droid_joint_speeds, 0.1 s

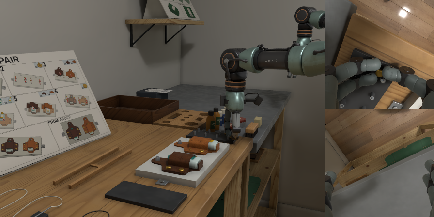R joints 25 0 82 0 -107 -90, 545 -237 153, 0 0 -100, 0 100 0, 126, tips 0 -75 146, 12 74 147, -12 74 147. L joints 4 14 83 14 -87 -43, 434 336 10, 0 0 -100, -75 66 0, 3, tips 0 12 129, 12 -7 130, -12 -10 131. Torso joints 891. Base. Camera -194 1120 326, 76 -62 -22, -63 -78 0

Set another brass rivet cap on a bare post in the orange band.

[0.00, 0.00, 0.00, 0.00, 0.00, 0.00, 0.00, 0.000, 0.000, 0.000, 0.000, 0.000, 0.000, 0.000, 0.000, 0.000, -0.04, 0.07, 0.30, 0.07, -0.25, 0.07, 1.00, 0.000, 0.000, 0.000, 0.000, 0.000, 0.000, 0.000, 0.000, 0.000, 0.000, 0.000, 0.000, 0.00]
